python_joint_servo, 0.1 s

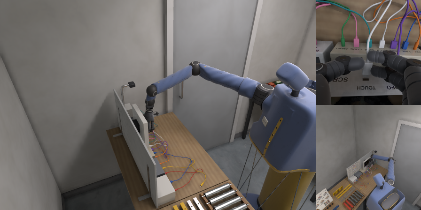R joints 100 53 -109 83 -69 9 16, 877 -472 164, 13 13 -98, -26 96 9, 7, tips 0 -18 159, 15 7 161, -15 15 161. Torso joints 736. Base. Camera 1004 971 1389, -12 -82 -56, -99 17 -3
arm.servo_j([1.741, 0.932, -1.897, 1.453, -1.212, 0.162, 0.282])
arm.gripper.move(0.007)
arm.move_thumb(0.000, -0.018, 0.159)
arm.move_index(0.015, 0.007, 0.161)
arm.move_middle(-0.015, 0.015, 0.161)
torso.move(0.736)
base.move(0.000, 0.000, 0.000)

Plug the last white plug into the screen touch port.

arm.servo_j([1.741, 0.921, -1.900, 1.438, -1.219, 0.170, 0.265])
arm.gripper.move(0.000)
arm.move_thumb(0.000, -0.004, 0.151)
arm.move_index(0.015, -0.004, 0.154)
arm.move_middle(-0.015, 0.002, 0.155)
